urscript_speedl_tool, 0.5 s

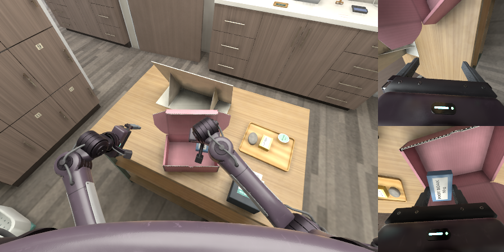R 62 631 367, 5 93 36, -99 -1 16, 54. L -246 616 366, 22 80 56, -50 58 -64, 110. Base. Camera 1563, 0 82 58, 100 0 0

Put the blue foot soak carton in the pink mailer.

speedl(in_tool([0.038, 0.209, 0.070, -0.06, 0.07, -0.26]), a=5) # right
rq_move(152) # right
speedl(in_tool([-0.001, 0.001, 0.000, 0.00, 0.00, 0.00]), a=5) # left
rq_move(1) # left
set_base([0.000, 0.000, 0.000])
